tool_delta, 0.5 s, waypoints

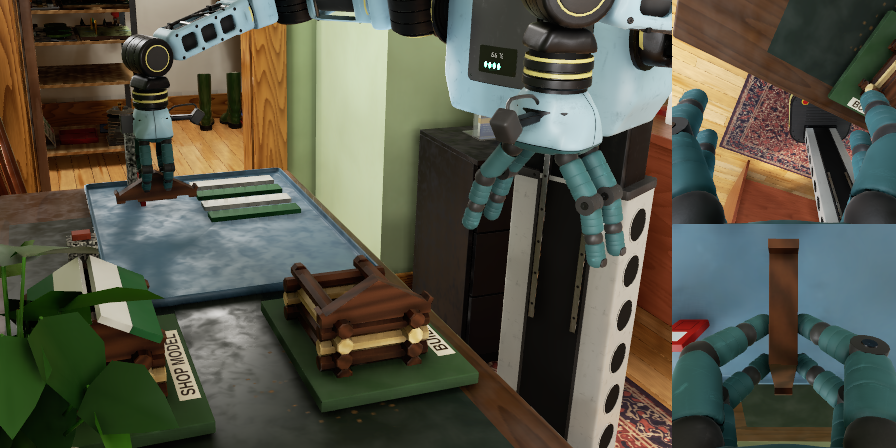R -314 443 1391, 0 100 0, 34 0 -94, 14, tips 19 -15 130, 19 15 131, -19 14 130, -19 -16 130. L 196 272 721, 0 100 0, -72 0 69, 112, tips 19 66 131, 19 -66 131, -19 -66 131, -19 66 131. Base. Camera 527, 0 35 94, 100 -1 0

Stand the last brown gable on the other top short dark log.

R578710462500500501486t500514494i500478490m500480491r500520491 L500500500 B500500500
